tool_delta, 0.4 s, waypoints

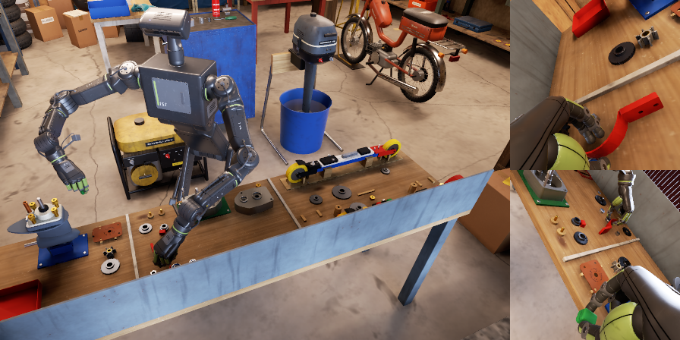R -674 969 1040, 1 100 0, 80 0 -60, 4, tips 20 33 124, 20 59 126, 6 45 63, -10 43 56, -22 42 51. L -295 1053 774, 0 100 0, 79 0 61, 24, tips 15 -28 124, 23 -66 125, 7 -66 125, -10 -40 66, -21 -39 59. Base. Camera 1089, 1 64 77, 100 -1 0

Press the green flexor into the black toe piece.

R500500500500500500496t502521492i500479491m500500501r500500500l500500500 L499500513500500499501t500500500i500500500m500500500r500500500l500500499 B500500500
